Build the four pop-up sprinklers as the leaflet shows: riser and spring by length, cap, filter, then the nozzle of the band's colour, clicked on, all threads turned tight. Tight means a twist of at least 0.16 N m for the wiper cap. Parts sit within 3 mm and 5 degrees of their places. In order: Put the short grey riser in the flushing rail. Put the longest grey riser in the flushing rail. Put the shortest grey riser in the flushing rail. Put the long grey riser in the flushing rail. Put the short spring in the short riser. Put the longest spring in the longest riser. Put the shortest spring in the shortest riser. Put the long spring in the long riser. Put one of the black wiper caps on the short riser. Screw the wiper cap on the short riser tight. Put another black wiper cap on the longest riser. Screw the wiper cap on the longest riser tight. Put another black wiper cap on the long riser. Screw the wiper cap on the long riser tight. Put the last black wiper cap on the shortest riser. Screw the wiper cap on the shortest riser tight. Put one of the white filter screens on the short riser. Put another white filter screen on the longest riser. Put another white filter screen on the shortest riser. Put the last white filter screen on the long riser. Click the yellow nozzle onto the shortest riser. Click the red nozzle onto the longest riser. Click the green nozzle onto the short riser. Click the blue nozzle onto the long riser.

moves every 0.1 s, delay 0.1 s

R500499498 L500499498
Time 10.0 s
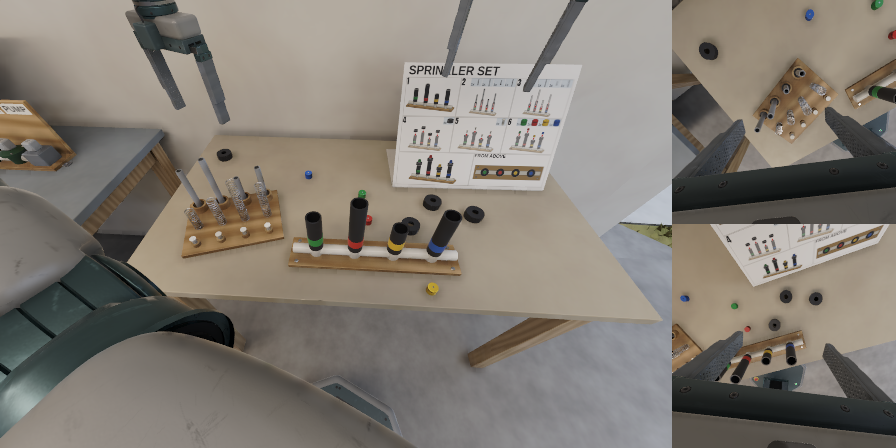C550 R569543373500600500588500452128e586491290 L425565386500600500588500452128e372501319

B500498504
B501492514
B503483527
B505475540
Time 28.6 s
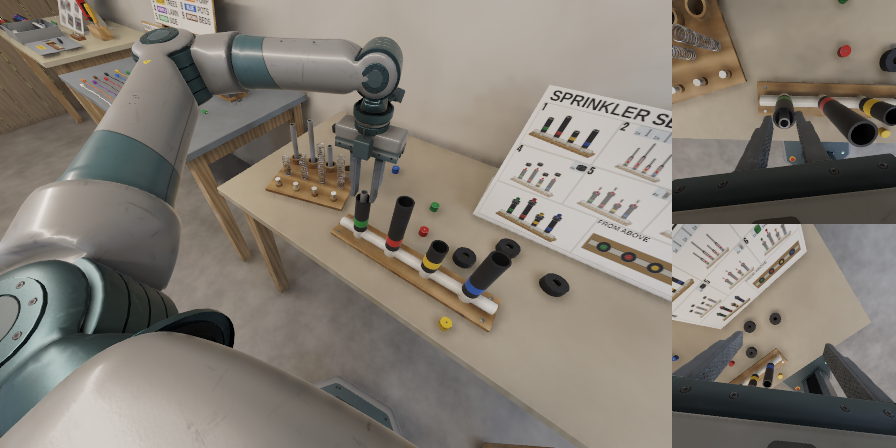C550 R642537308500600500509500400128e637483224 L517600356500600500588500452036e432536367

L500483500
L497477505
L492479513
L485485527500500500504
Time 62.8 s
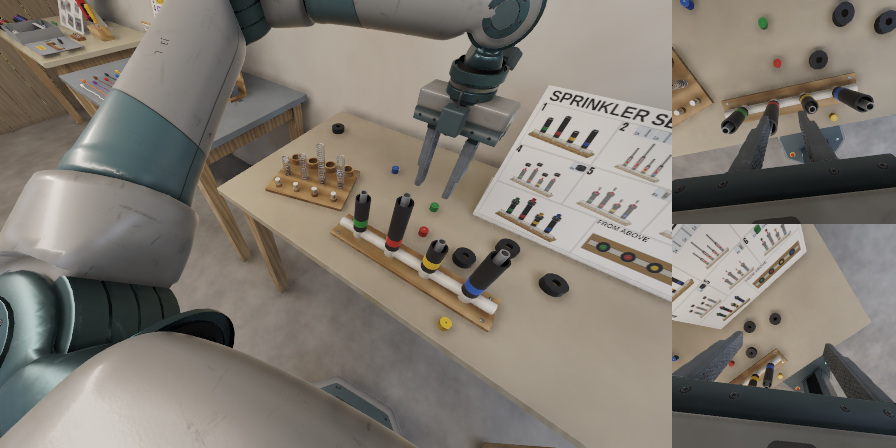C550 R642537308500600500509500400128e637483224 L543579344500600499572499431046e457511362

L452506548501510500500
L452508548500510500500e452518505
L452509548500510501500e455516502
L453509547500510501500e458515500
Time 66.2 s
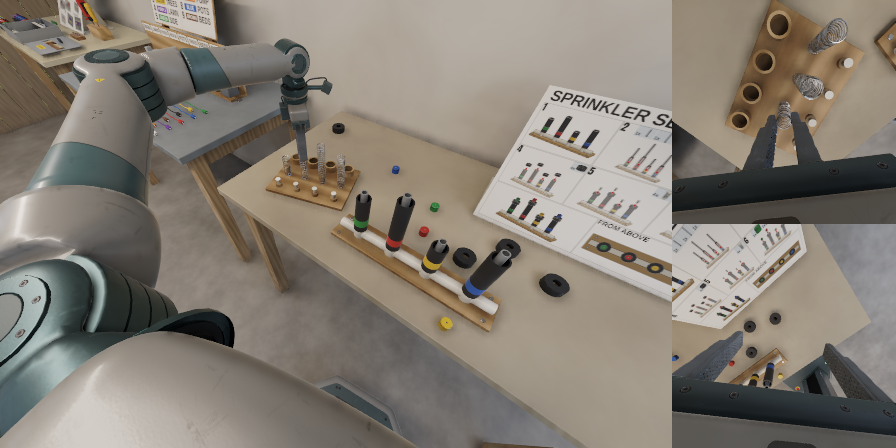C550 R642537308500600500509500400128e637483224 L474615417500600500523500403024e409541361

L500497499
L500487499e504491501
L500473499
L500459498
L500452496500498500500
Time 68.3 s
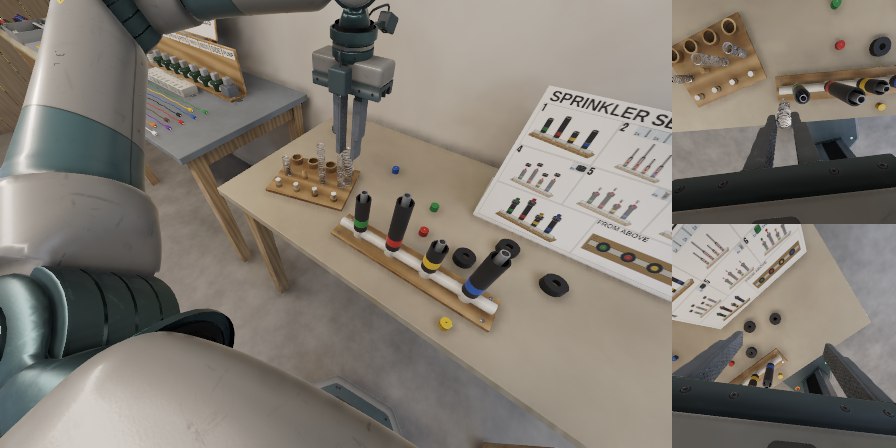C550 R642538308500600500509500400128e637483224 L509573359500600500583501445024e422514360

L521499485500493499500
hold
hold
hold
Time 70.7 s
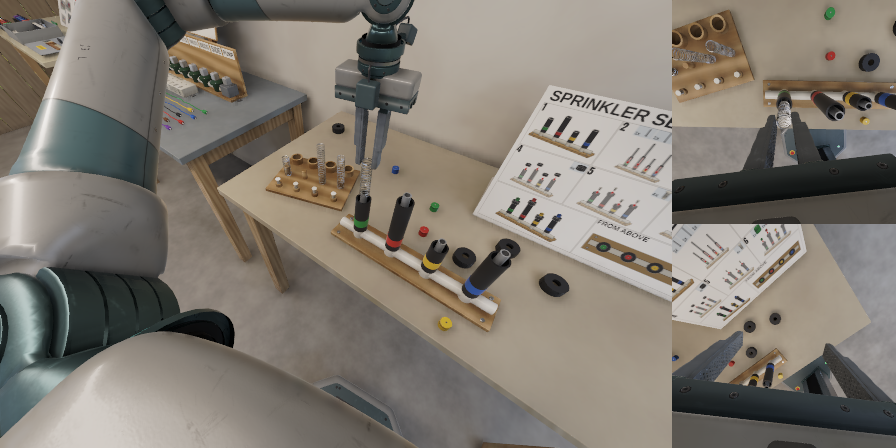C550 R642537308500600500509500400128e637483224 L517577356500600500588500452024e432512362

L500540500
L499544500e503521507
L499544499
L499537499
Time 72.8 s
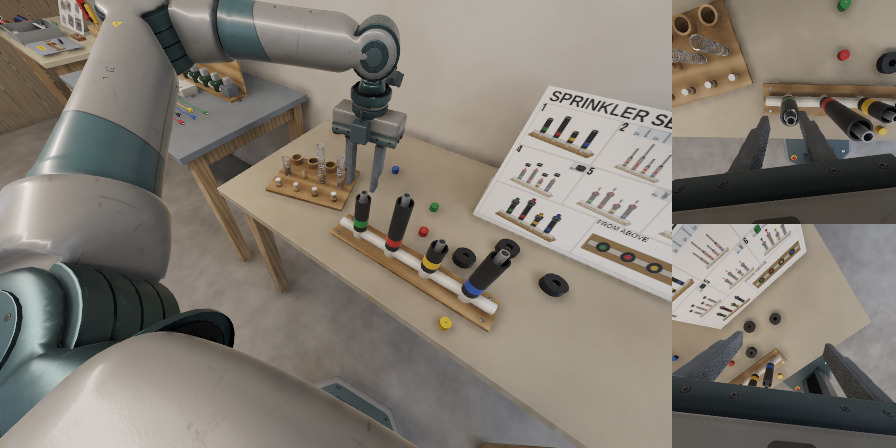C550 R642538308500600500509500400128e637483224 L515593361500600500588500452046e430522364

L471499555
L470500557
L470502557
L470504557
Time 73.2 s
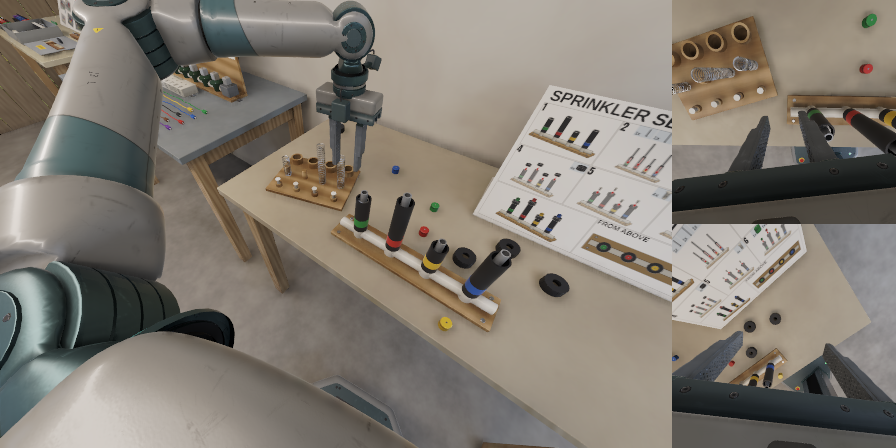C550 R642537308500600500509500400128e637483224 L506593379500600499588499452046e422524363

L470505556
L470506555e498506501
L472507552
L478509542
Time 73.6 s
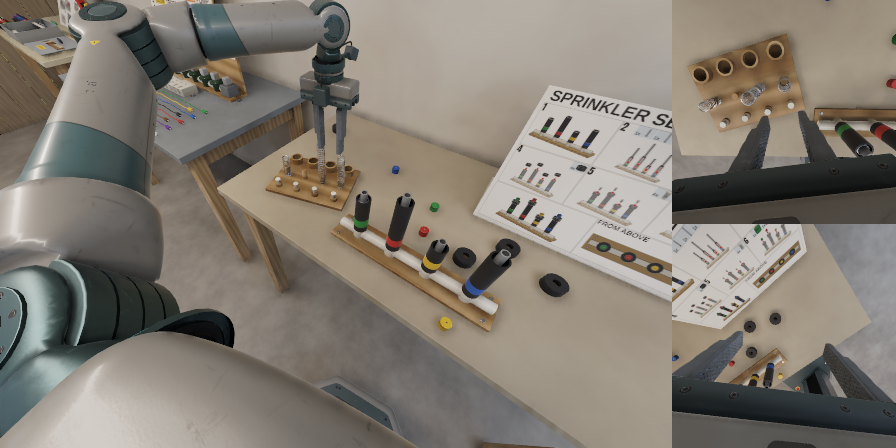C550 R642537308500600500509500400128e637483223 L496594398500600499588499452046e418528363

L484511530
L492516516
L497518507
L499514501
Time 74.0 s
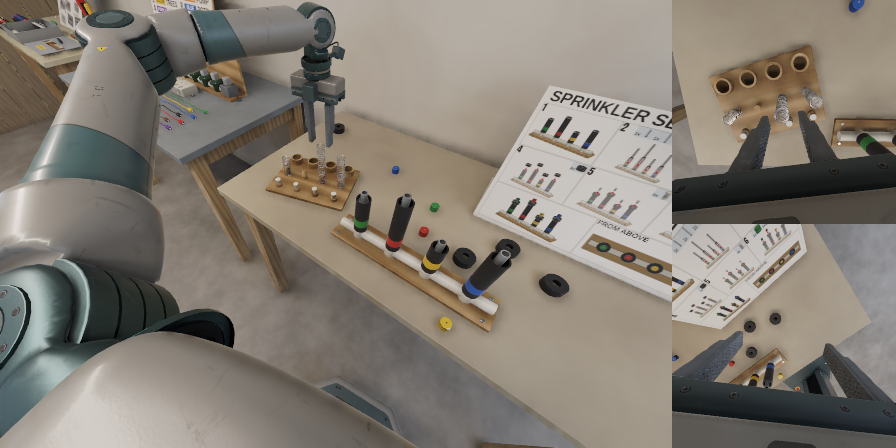C550 R642538308500600500509500400128e637483223 L489599411500600499588499452046e419531363

L500507499
hold
hold
hold
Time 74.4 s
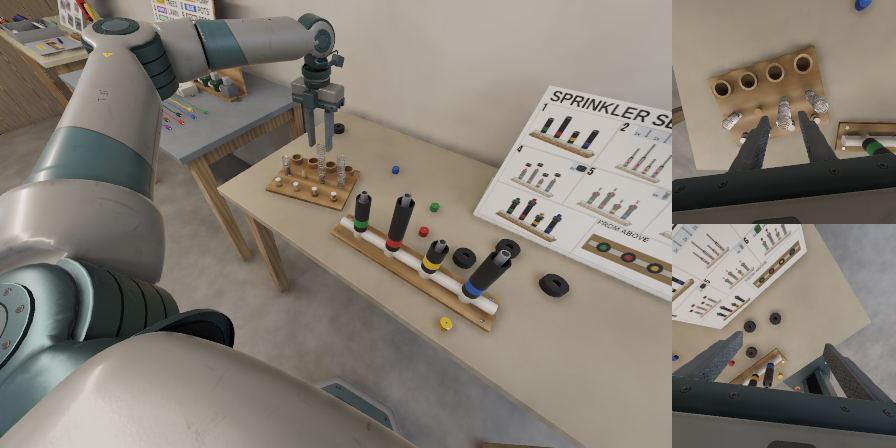C550 R642538308500600500509500400128e637483223 L489602411500600500588500452046e418532363

hold
hold
L500499499500500500460
L500499499500500500460
L500499499500500500474
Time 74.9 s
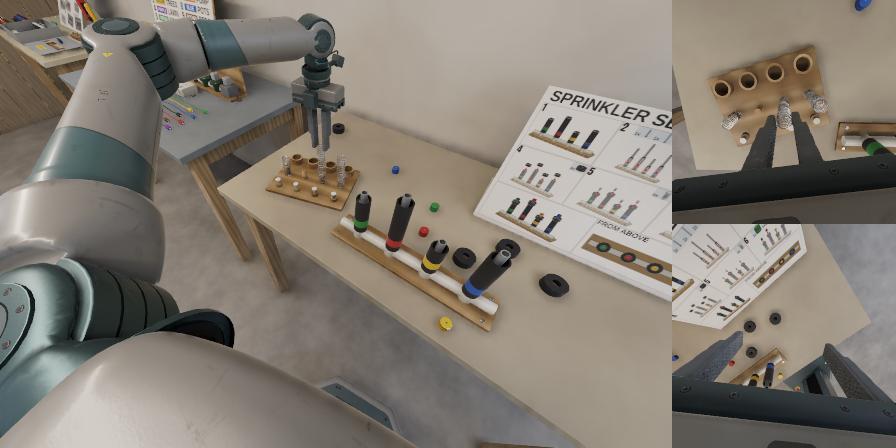C550 R642538308500600500509500400128e637483223 L489602411500600500588500452024e418532363

hold
L499492499
L499479499
L500463498
L501450497e505479497
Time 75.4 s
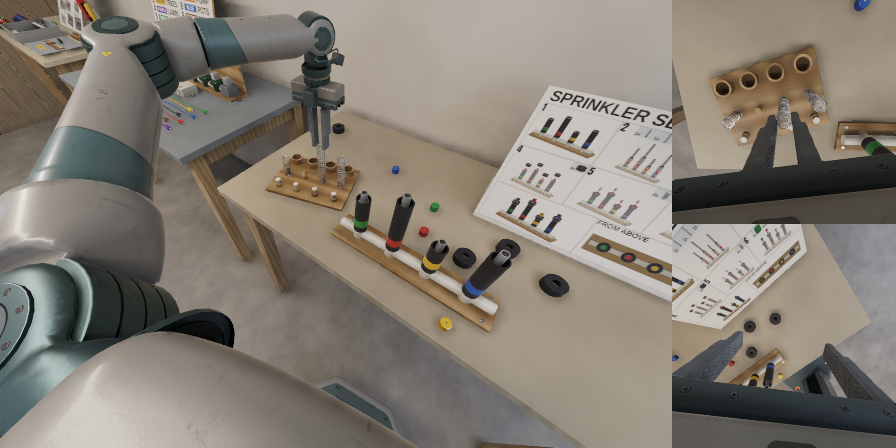C550 R642538308500600500509500400128e637483223 L489599411500600500588500452024e418530363

L505445491e507474496
L511444482
L518449471
L524454461
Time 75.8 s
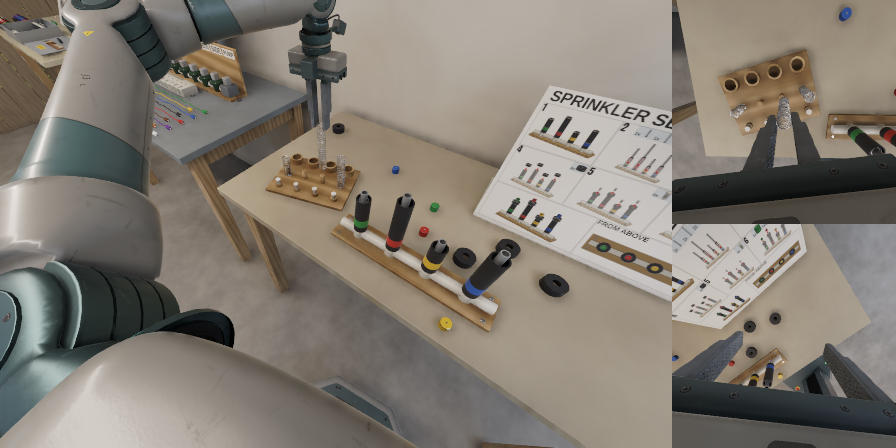C550 R642537308500600500509500400128e637483223 L491583409500600500588500452024e419523362

L528460455
L530464451e516477497
L531468450e518477497
L532470448e520478497
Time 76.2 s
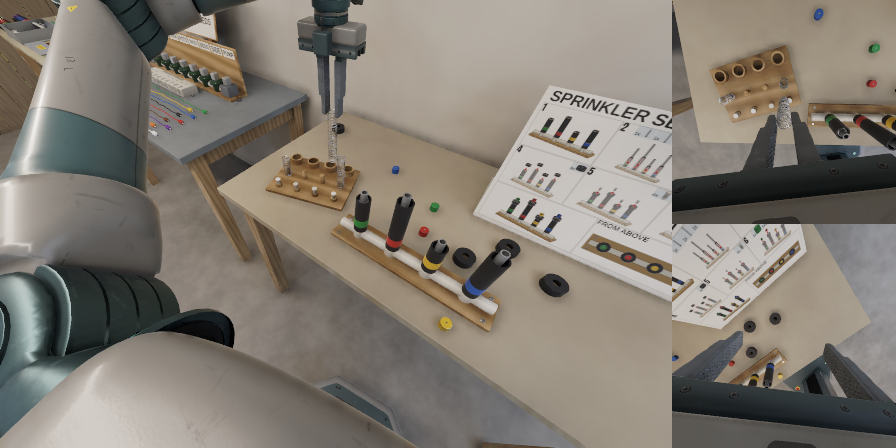C550 R642537308500600500509500400128e637483224 L500569395500600501588500452024e423515361

L533473447e522479497
L533475447e524478496
L533476447
L534477446
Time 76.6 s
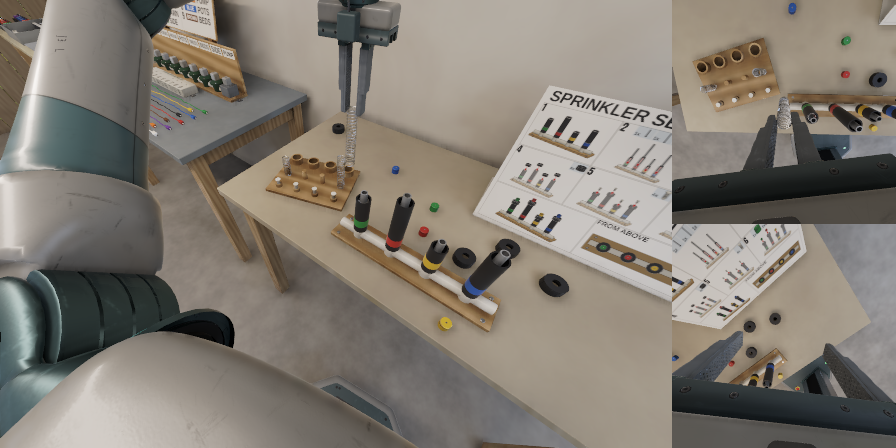C550 R642538308500600500509500400128e637483224 L511559378500600501588500452024e429507359

L534479445
L534481445
L534482446
L533484446e536478490
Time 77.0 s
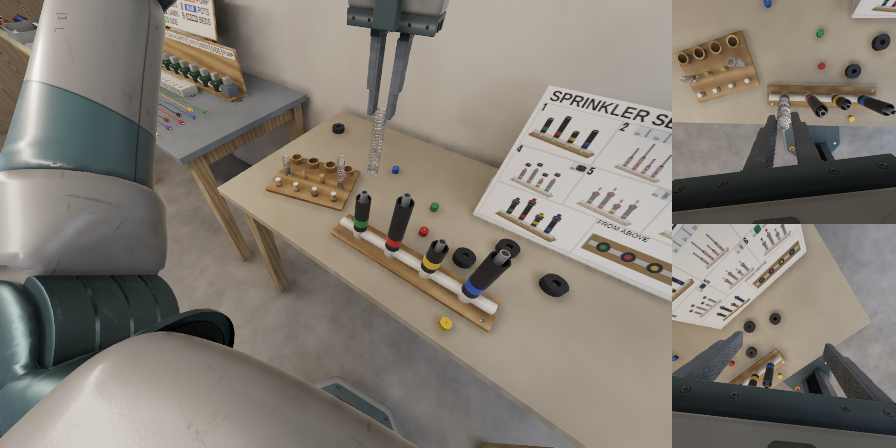C550 R642537308500600500509500400128e637483224 L523552359500600500588500452024e439500357

L530488451
L524493460
L515497473
L507499486
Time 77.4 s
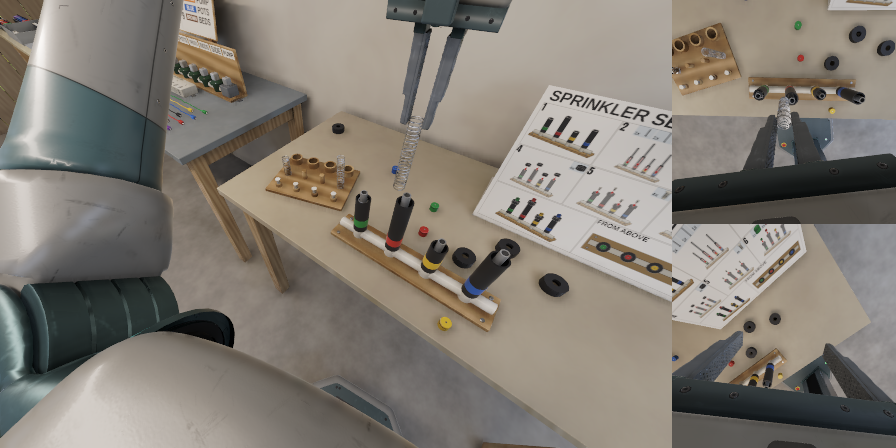C550 R642537308500600500509500400128e637483224 L533548343500600501588501452024e450492354

hold
hold
hold
hold
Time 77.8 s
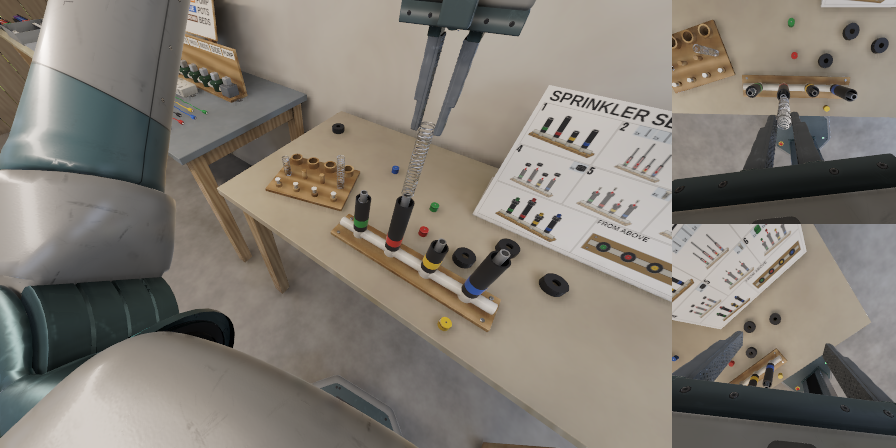C550 R642537308500600500509500400128e637483224 L536548339500600500588500452024e452491353

hold
L501503503
L502507505
L502509505
L501508503
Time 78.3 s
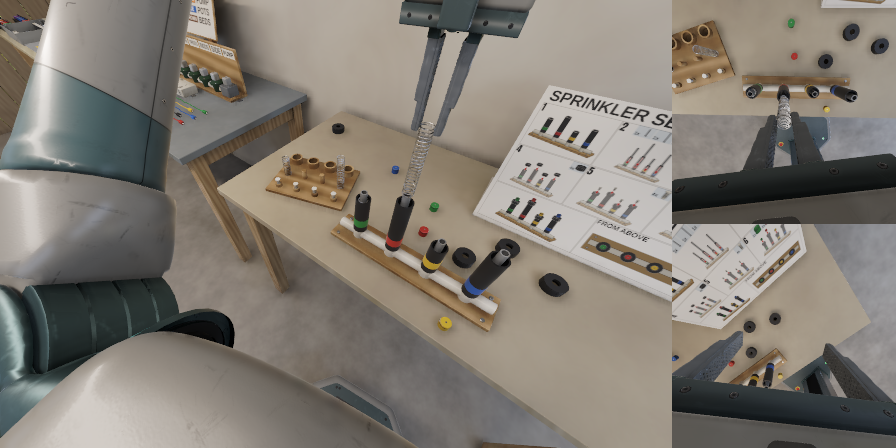C550 R642537308500600500509500400128e637483224 L536549340500600500588500452024e453492354

L499505501
hold
hold
hold
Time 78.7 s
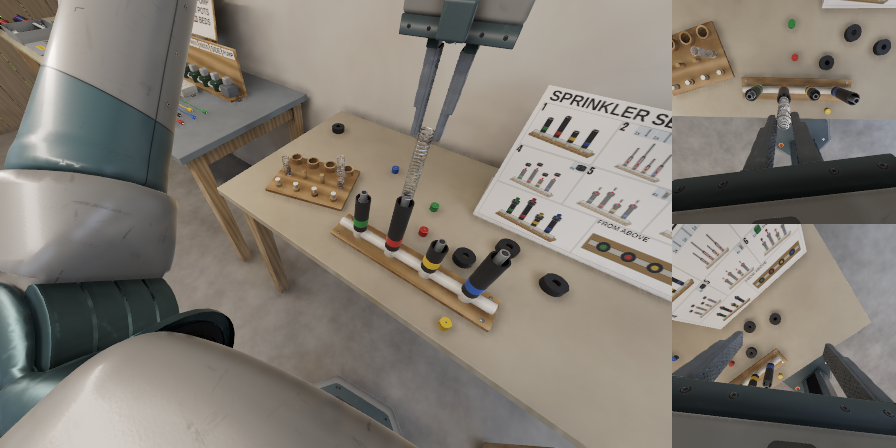C550 R642537308500600500509500400128e637483224 L536551341500600500588500452024e453494354

L499499499
L499501499
L499511499
L499524499
L498537499
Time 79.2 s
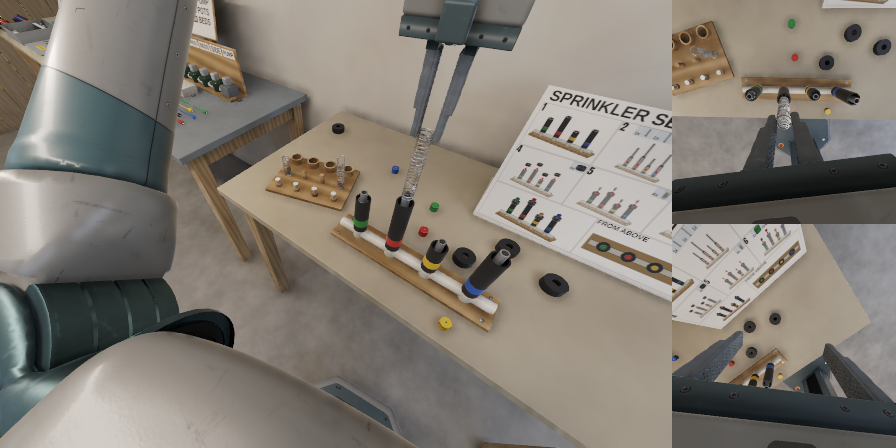C550 R642537308500600500509500400128e637483224 L537552341500600500588500452024e453494355

L499545499e501520511
L499549500e502521511
L499550499
L498550499
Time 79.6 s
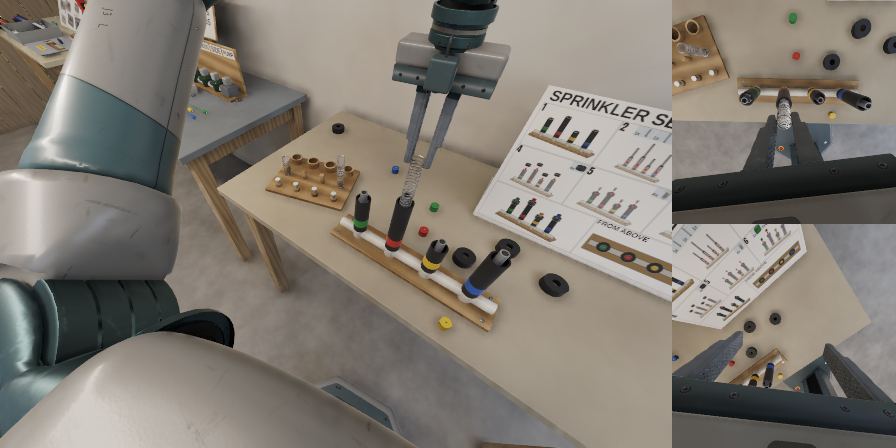C550 R642538308500600500509500400128e637483224 L537566341500600500588500452024e453500358

L498549499
L498543499
L499534500
L499520499
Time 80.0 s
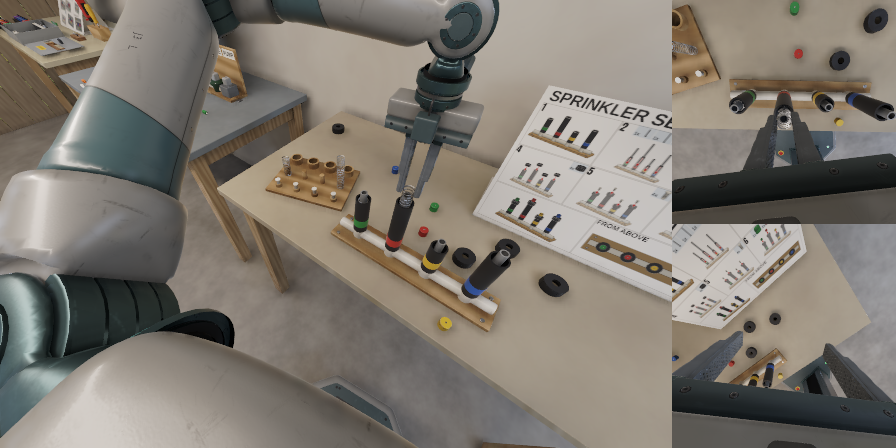C550 R642538308500600500509500400128e637483224 L536584341500600500588500452024e455509362

hold
hold
hold
hold
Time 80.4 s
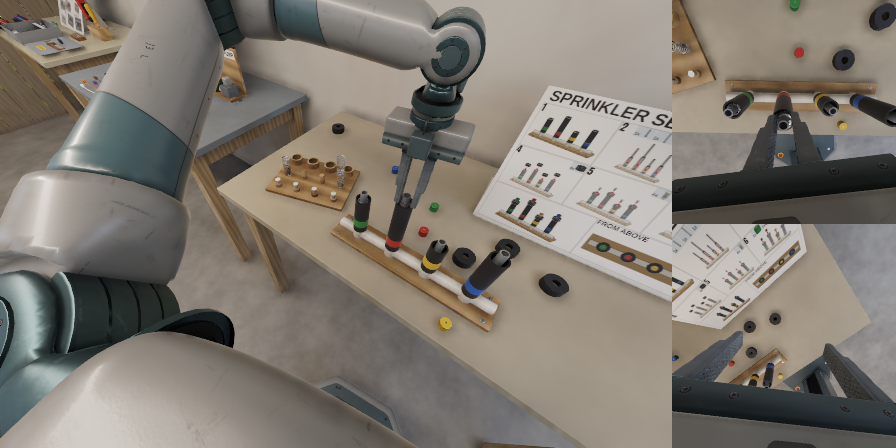C550 R642538308500600500509500400128e637483224 L537589341500600500588500452024e455512363

L499499500500500500516
hold
hold
hold
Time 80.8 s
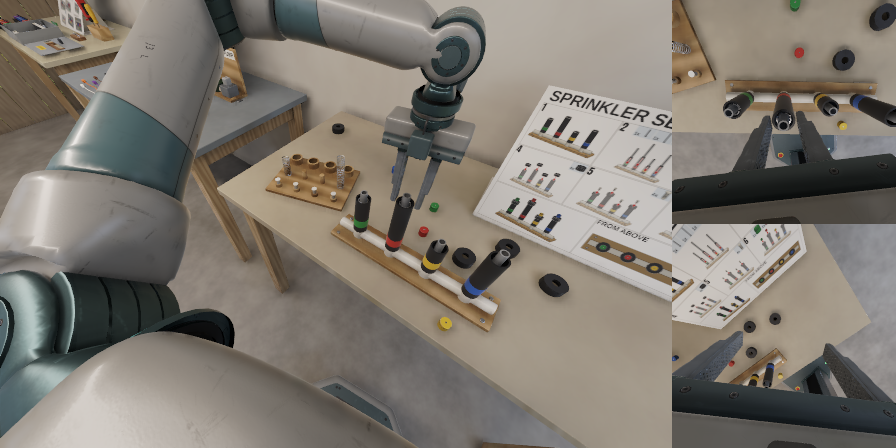C550 R642538308500600500509500400128e637483224 L537589341500600500588500452040e455512363

L499497499
L499487499
L498476500
L492472506e490486495
L485476514500500500506
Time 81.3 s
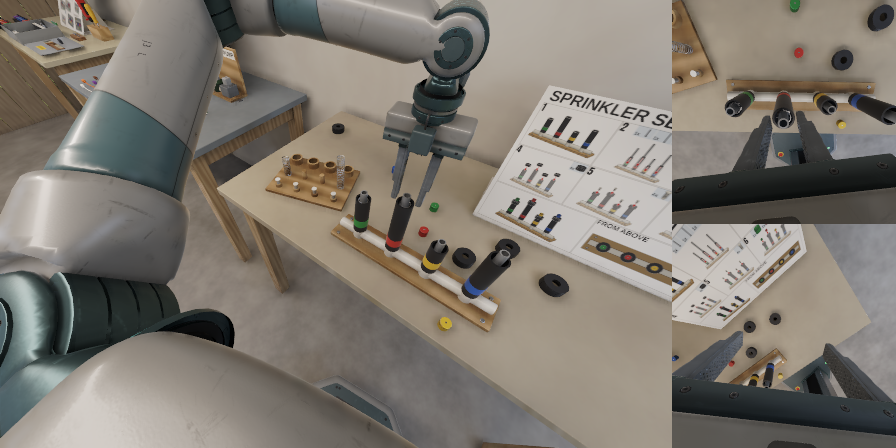C550 R642538308500600500509500400128e637483224 L536584341500600500588500452040e454509362

L473486527
L463496537
L455504545
L452509548e450518502
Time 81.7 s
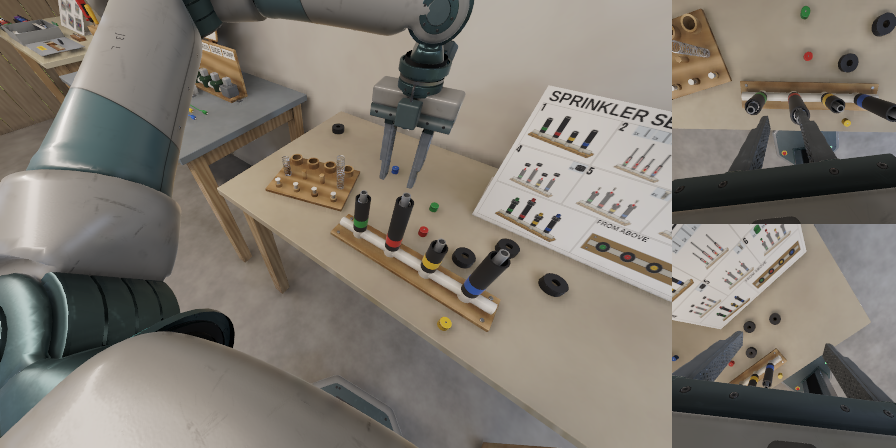C550 R642538308500600500509500400128e637483224 L529579349500600500588500452046e445509362

L451512549e452519500
L452513548e455519498
L452514548e459520497
L453515548e462520496
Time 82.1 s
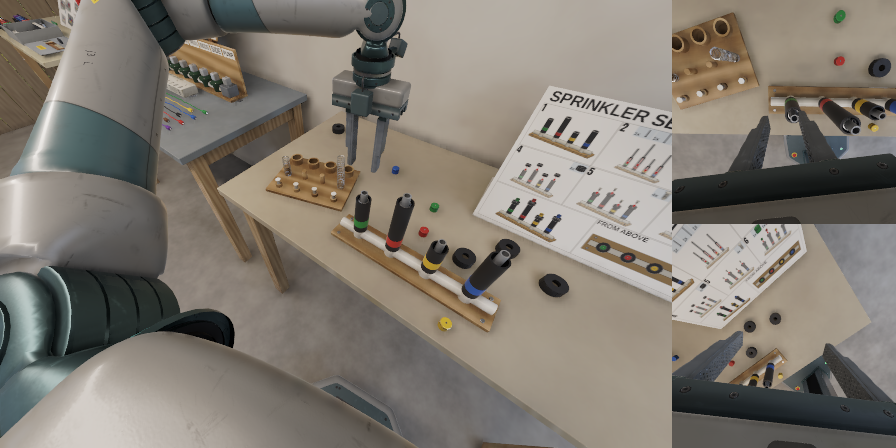C550 R642538308500600500509500400128e637483224 L513583365500600499588499452046e428515362

L453516548e464519495
L453517548e468519495
L453517548e472518495
L453518547e475518495
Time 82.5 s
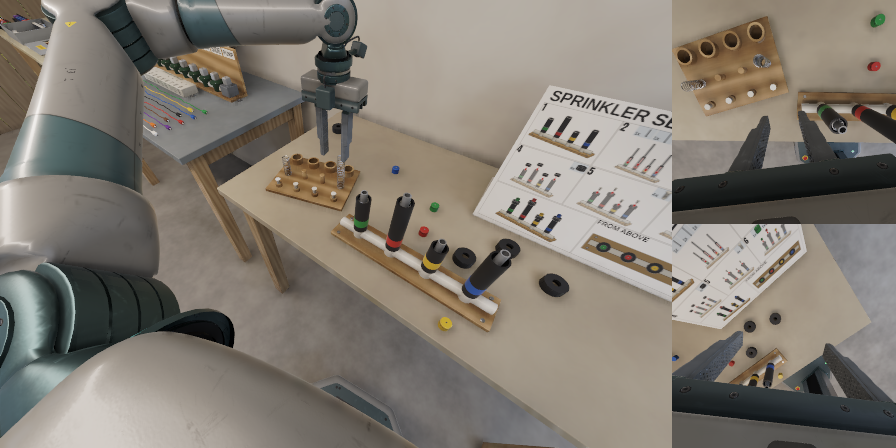C550 R642537308500600500509500400128e637483224 L498589382500600499587499452046e415522360

L454520547e479517495
L454520547e483516496
L454522546e486516497
L455523546e491516499
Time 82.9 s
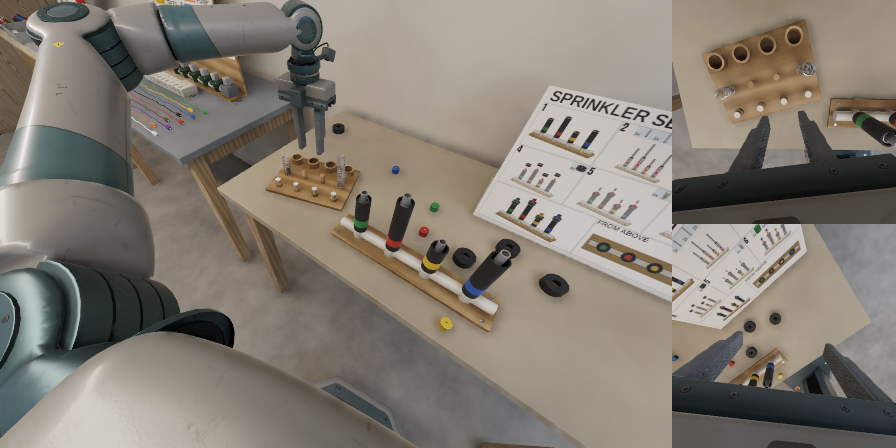C550 R642537308500600500509500400128e637483224 L482596399500600499587499452046e407528358

L456527545e494516500
L458530543e497517501
L464535537e501517503
L471539529
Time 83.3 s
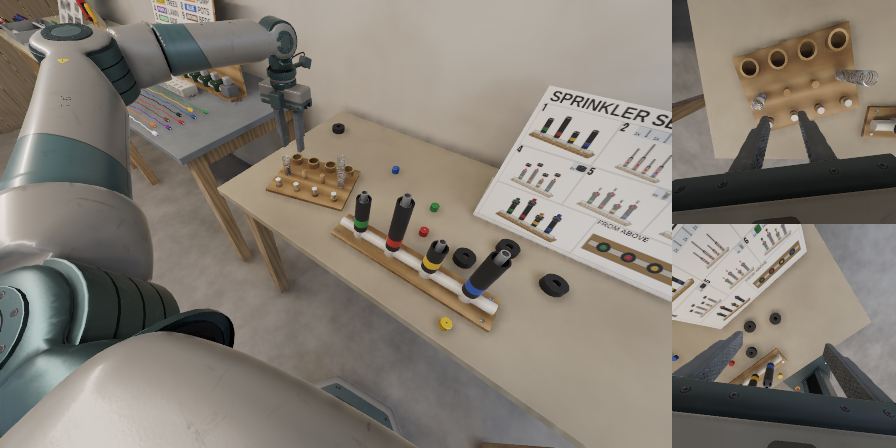C550 R642538308500600500509500400128e637483223 L465607416500600499588499452046e403535358

L483539518
L492534509
L498522502
L500510500
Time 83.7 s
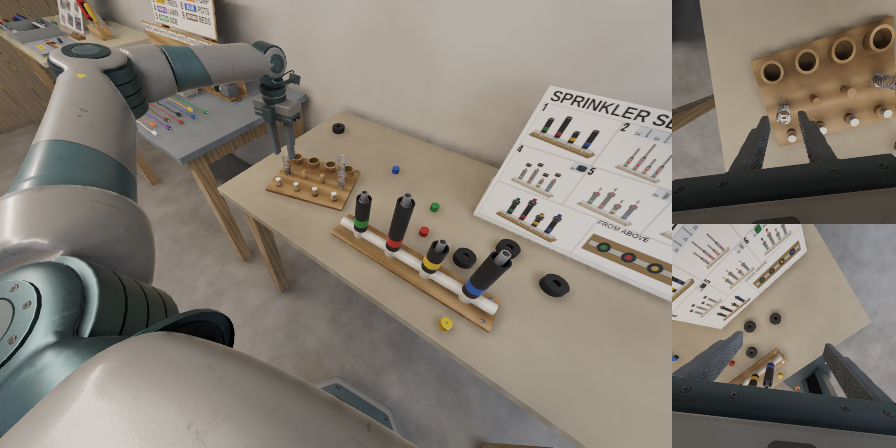C550 R642537308500600500509500400128e637483223 L459618423500600499588500452046e404539359

hold
hold
hold
hold
hold
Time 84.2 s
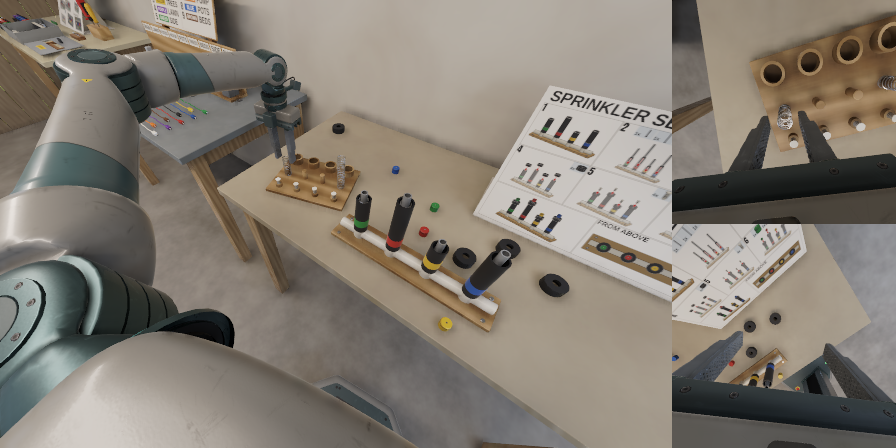C550 R642537308500600500509500400128e637483223 L459621423500600500588500452046e404541359

L501498498
hold
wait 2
L500499499500500500460
L500499499500500500460
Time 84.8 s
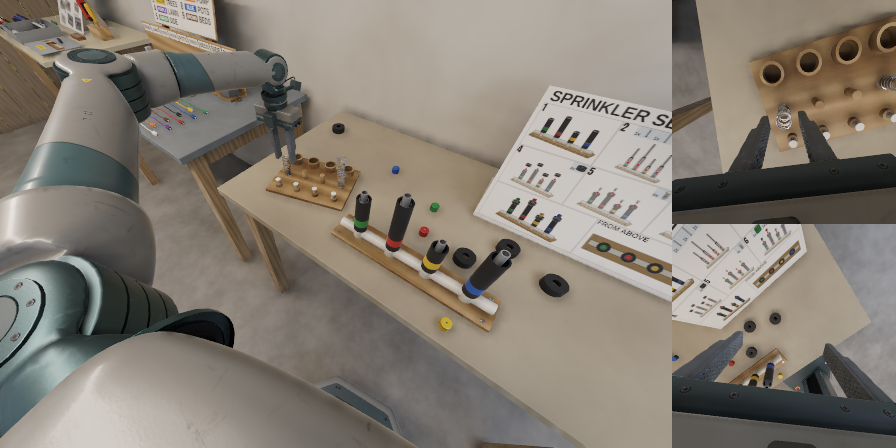C550 R642537308500600500509500400128e637483223 L459621423500600500588500452046e404540359

L500499499500500500462
hold
L500497498
L500485498
L500470498
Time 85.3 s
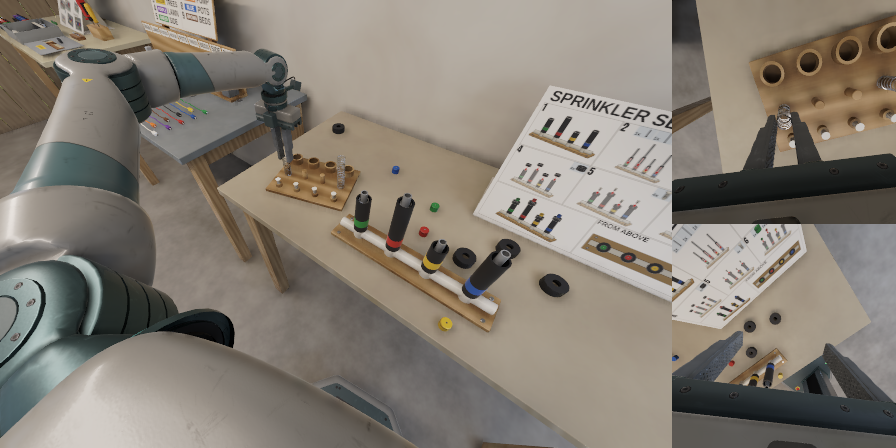C550 R642537308500600500509500400128e637483224 L459621423500600500588500452024e404540359

L502453499
L505444497e506477500
L518444493e513474502
L532450488
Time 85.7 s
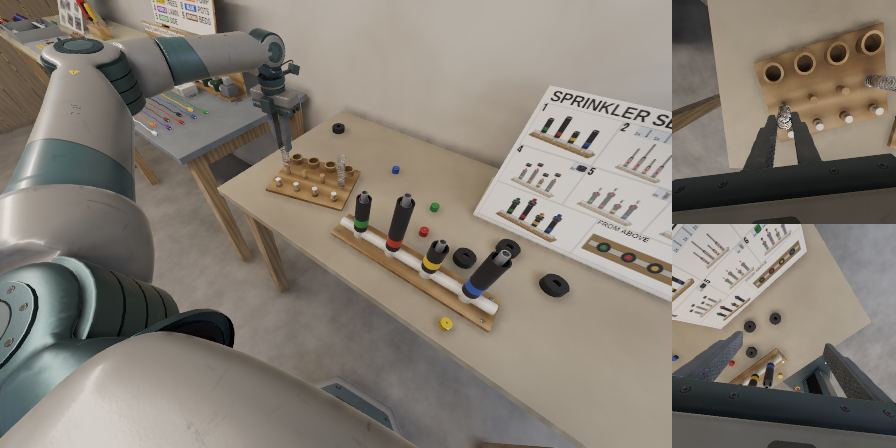C550 R642537308500600500509500400128e637483223 L460608423500600500588500452024e404536358

L547460483
L556468479
L560475475
L561480471e535485509
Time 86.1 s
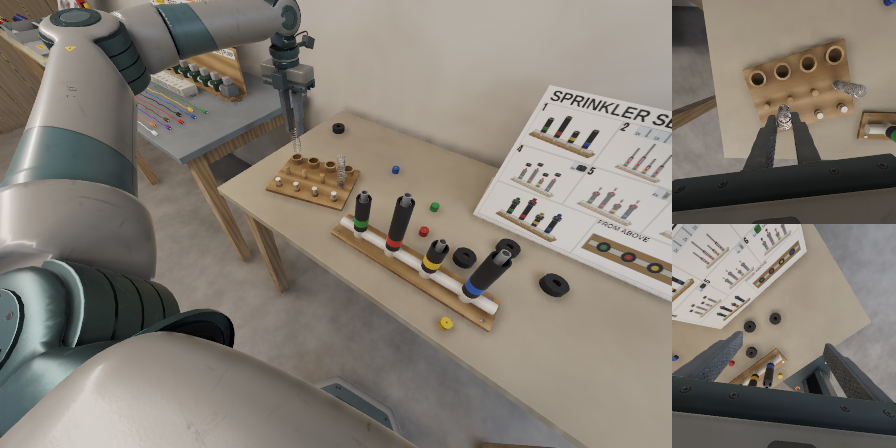C550 R642537308500600500509500400128e637483224 L473593418500600500588500452024e411528360

L561483468e536485508
L560486466e536486507
L559488463e536489506
L558490460500500499500e537490506
